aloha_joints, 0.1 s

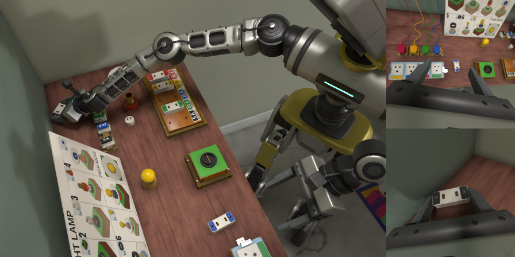R joints 65 59 -102 36 40 -37 -85, 479 -757 19, 28 -77 -57, -94 -34 0, 76. L joints 86 38 -64 124 -107 80 42, 431 34 294, 49 -44 -75, -67 -74 0, 83. Torso joints 450. Base. Camera 740 50 966, -43 -34 -83, -62 78 0
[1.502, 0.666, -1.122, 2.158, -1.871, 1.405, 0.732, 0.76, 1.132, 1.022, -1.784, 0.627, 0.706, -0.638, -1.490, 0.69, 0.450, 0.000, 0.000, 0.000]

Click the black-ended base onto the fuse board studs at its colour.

[1.501, 0.667, -1.122, 2.159, -1.870, 1.404, 0.732, 0.76, 1.181, 1.077, -1.782, 0.716, 0.690, -0.685, -1.504, 0.60, 0.450, 0.000, 0.000, 0.000]
